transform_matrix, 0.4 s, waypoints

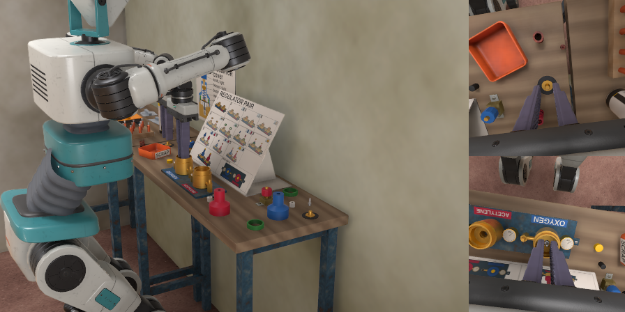R 348 62 69, 0 0 -100, 2 100 0, 12. L 426 365 39, 1 0 -100, 2 100 0, 24. Base. Camera -354 -1477 629, 47 82 -32, 87 -50 0
right matrix: -1.000 0.017 -0.001 0.348 0.017 1.000 0.001 0.062 0.001 0.001 -1.000 0.069; gripper: 0.012
left matrix: -1.000 0.021 0.007 0.426 0.021 1.000 0.002 0.365 -0.007 0.003 -1.000 0.039; gripper: 0.024
base: 0.000 0.000 0.000

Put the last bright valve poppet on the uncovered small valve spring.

right matrix: -1.000 0.016 0.001 0.350 0.016 1.000 0.001 0.053 -0.001 0.001 -1.000 0.079
